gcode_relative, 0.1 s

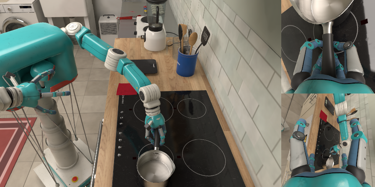R 442 -78 321, -18 85 -49, 91 33 25, 126, tips 0 -73 123, 72 0 123, 0 72 123, -72 0 123. L 727 180 53, 42 -19 -89, -34 -94 4, 16, tips 0 21 123, 23 0 124, 0 -9 124, -8 0 124. Camera 1067 -278 801, -53 55 -65, 73 69 -1

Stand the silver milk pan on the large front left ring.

T2 G91 G1 X0.4 Y-0.5 Z1.2 A0.0 B0.0 C0.0 S10.8
T2 M100 (middle) 0.0 1.2 -0.8
T2 M100 (ring) 1.2 0.0 -0.8
